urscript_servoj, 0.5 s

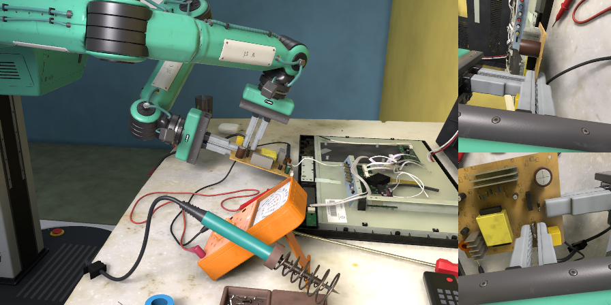R joints 89 23 -101 70 106 -95 -50, 641 -153 73, -35 -5 -94, -93 -10 35, 8. L joints 86 -16 -121 84 22 -93 -147, 610 -181 64, 95 6 -31, -31 -3 -95, 1. Torso joints 491. Camera 747 -1138 413, -15 93 -35, 99 15 0
servoj([1.5563, 0.4099, -1.7670, 1.2269, 1.8438, -1.6557, -0.8748]) # right
rq_move(237) # right
servoj([1.5026, -0.2737, -2.1068, 1.4641, 0.3797, -1.6274, -2.5601]) # left
rq_move(253) # left
set_torso([0.491])

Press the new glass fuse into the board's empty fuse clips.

servoj([1.5569, 0.4103, -1.7660, 1.2273, 1.8452, -1.6571, -0.8747]) # right
rq_move(255) # right
servoj([1.5034, -0.2742, -2.1091, 1.4646, 0.3762, -1.6284, -2.5598]) # left
rq_move(255) # left
